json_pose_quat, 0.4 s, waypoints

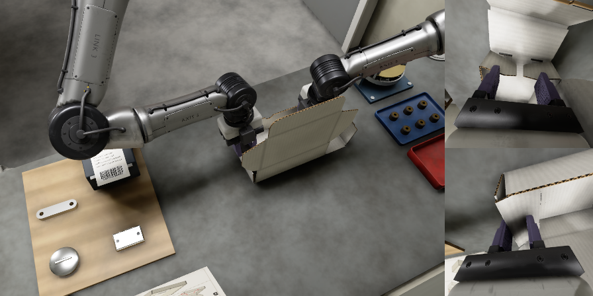R 298 -102 72, 21 10 -97, 2 99 10, 29. L 304 94 72, -1 0 -100, 100 0 -1, 66. Base. Camera 715 -377 866, -46 24 -85, 43 90 2
{"right": {"position": [0.298, -0.102, 0.072], "rotation": [0.107, 0.016, 0.993, 0.050], "gripper": 0.029}, "left": {"position": [0.304, 0.094, 0.072], "rotation": [0.001, -0.708, -0.706, 0.005], "gripper": 0.066}, "base": [0.000, 0.000, 0.000]}

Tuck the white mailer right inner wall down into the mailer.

{"right": {"position": [0.296, -0.102, 0.071], "rotation": [0.107, 0.008, 0.993, 0.038], "gripper": 0.044}, "left": {"position": [0.303, 0.094, 0.070], "rotation": [0.001, -0.708, -0.706, 0.004]}, "base": [0.000, 0.000, 0.001]}
